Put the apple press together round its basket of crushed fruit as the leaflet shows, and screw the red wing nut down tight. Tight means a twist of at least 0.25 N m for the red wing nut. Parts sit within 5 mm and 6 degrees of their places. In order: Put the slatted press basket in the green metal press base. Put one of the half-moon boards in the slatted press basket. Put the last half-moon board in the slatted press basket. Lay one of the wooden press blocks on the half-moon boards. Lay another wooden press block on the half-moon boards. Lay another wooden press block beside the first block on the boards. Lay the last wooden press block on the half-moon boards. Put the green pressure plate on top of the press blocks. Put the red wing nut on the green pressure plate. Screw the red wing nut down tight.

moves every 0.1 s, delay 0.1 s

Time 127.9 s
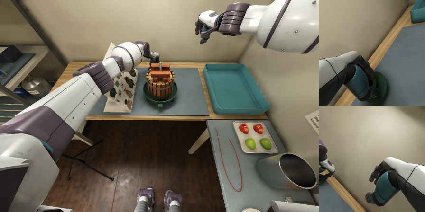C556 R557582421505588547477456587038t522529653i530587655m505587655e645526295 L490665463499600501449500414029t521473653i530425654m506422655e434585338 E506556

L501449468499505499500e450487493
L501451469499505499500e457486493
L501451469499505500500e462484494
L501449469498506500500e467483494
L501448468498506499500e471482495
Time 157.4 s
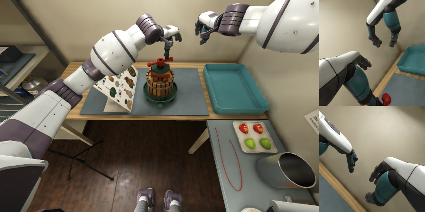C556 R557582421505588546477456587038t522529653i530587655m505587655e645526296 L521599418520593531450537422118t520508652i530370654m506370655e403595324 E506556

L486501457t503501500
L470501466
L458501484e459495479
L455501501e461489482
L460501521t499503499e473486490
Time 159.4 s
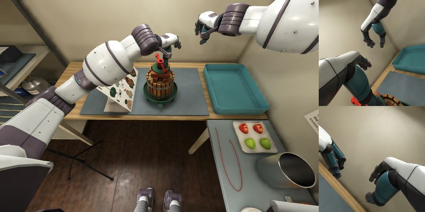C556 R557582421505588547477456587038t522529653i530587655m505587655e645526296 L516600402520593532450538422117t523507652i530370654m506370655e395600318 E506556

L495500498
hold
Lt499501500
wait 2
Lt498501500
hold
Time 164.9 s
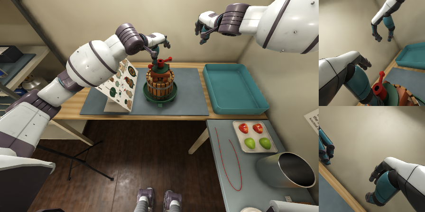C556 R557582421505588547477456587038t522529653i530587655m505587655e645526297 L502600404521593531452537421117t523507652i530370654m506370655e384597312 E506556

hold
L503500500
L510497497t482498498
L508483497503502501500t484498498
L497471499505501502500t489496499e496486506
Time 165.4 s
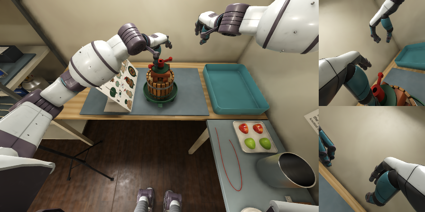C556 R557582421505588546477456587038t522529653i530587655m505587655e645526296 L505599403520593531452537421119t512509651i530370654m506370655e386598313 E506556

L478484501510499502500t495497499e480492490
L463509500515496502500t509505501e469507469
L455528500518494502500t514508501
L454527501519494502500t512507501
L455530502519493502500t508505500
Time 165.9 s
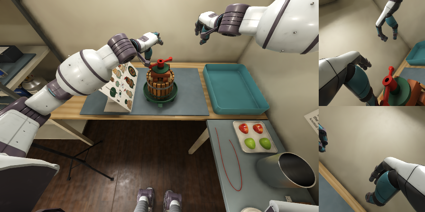C556 R557582422505588547477456586038t522529653i530587655m505587655e645527296 L490599404514584553455553428119t515511652i530370654m506369655e376599304 E506556

L457530502518492501500t505502500
L459529502517491501500
L461527502516491501500e496532453
L469523502514493500500e502529461
L477516502510495500500e505524471
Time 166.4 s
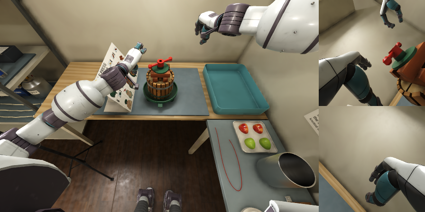C556 R557582421505588547477456587038t522529653i530587655m505587655e645526296 L468612406504565576462571441119t521514652i530370654m506369655e368613278 E506556

L488508501e506515484
L496504501502498500500e504507494
hold
hold
hold
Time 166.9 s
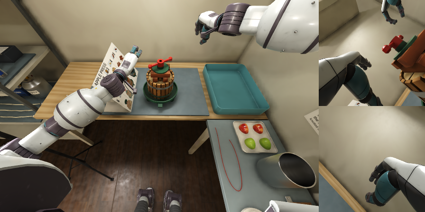C556 R557582421505588546477456587038t522529653i530587655m505587655e645526296 L463615407501559580465575445119t522514652i530370654m506369655e369619270 E506556

hold
hold
hold
hold
hold
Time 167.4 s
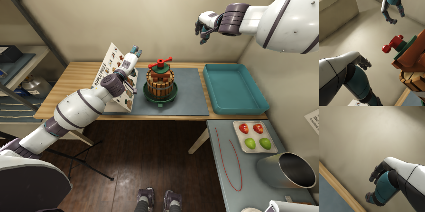C556 R557582421505588546477456587038t522529653i530587655m505587655e645526296 L463615407501559580465575445119t522514652i530370654m506369655e369619270 E506556

hold
hold
hold
hold
hold
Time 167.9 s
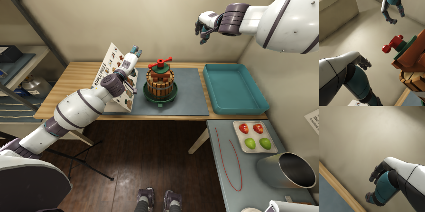C556 R557582421505588546477456587038t522529653i530587655m505587655e645526296 L463615407501559580465575444119t522514652i530370654m506369655e369619270 E506556

done
